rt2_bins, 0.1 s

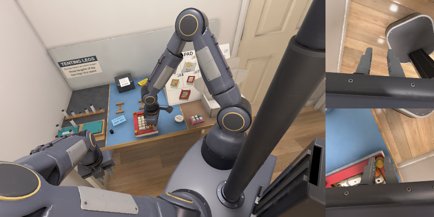R 400 -127 907, 0 0 -100, -45 89 0, 15. L 383 201 975, 0 0 -100, -50 -87 0, 27. Base. Camera 0 252 1590, 47 -53 -71, -81 -58 -10

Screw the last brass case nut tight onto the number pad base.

0 128 128 128 128 128 85 237 128 128 128 128 128 128 192 128 128 128
